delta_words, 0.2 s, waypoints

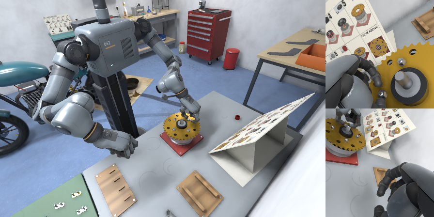R -170 478 313, 0 100 0, 100 0 0, 7, tips 17 30 108, 25 63 109, 6 44 74, -13 40 67. L 107 568 553, 0 100 0, -81 0 58, 9, tips 17 -28 108, 26 -64 109, 6 -43 75, -13 -40 66. Base. Camera 668, -4 66 75, 100 6 0

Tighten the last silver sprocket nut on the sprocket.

R right 0 open 1t500500500i500500500m500500500r500500500 L right 0 tipaway 0 open 1t500501500i500500500m500500500 B500500500
